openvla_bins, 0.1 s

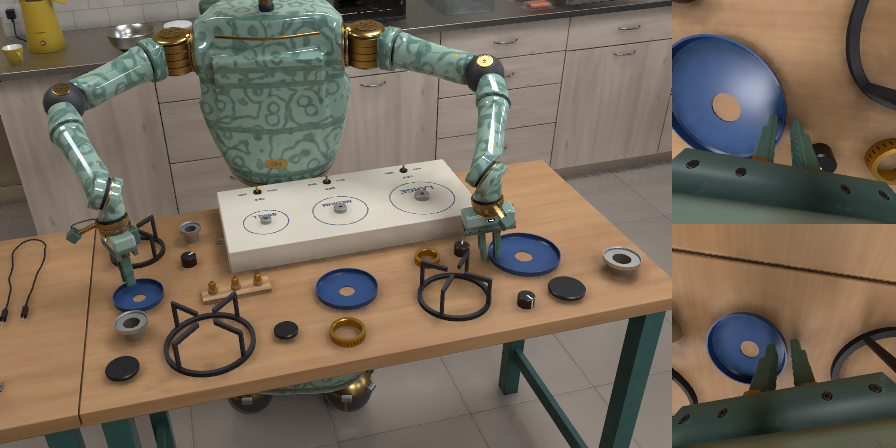R -464 121 1574, 11 89 45, -56 -32 76, 18. L 353 67 1614, 16 83 54, -99 17 3, 18. Base. Camera 947, -4 -85 -53

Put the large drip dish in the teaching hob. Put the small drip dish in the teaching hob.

128 130 130 128 128 128 42 128 128 129 128 128 128 42 128 128 128
